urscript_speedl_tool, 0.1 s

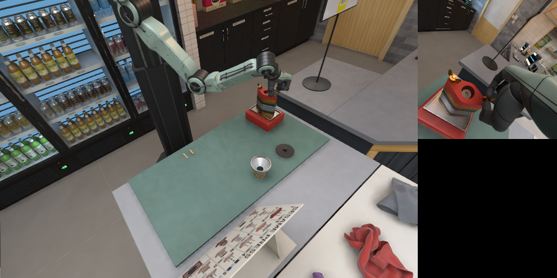R 280 630 884, 5 100 3, 76 -5 64, 5, tips 22 37 129, 26 68 131, 8 54 76, -13 51 67. Base. Camera 1685, -7 72 69, 100 10 0

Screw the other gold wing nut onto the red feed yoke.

speedl(in_tool([-0.001, 0.000, 0.007, 0.00, 0.00, 0.00]), a=5)
rq_move(255)
set_thumb([0.000, 0.000, 0.000])
set_index([0.000, 0.000, 0.000])
set_middle([0.000, 0.000, 0.000])
set_ring([0.000, 0.000, 0.000])
set_base([0.000, 0.000, 0.00])
